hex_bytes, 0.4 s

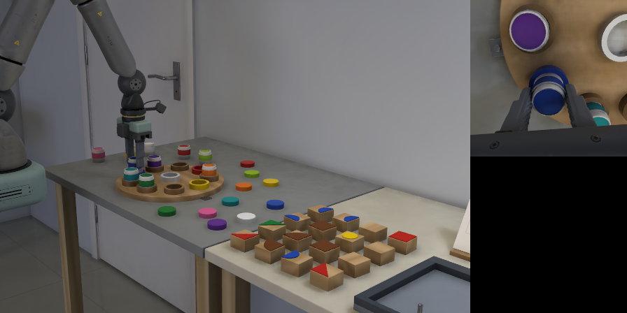R -282 464 1657, 0 100 0, 66 0 -75, 39. Camera 522, 0 26 97, 100 0 0

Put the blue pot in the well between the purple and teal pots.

8007FE887800800800BCD
